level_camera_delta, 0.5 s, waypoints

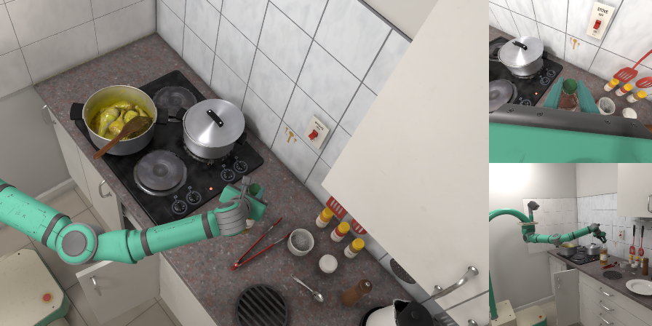R 233 1213 675, 36 62 70, 89 -1 -46, 36. Camera 2394, 14 84 53, 99 -16 0

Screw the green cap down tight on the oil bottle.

R501517501497530502490
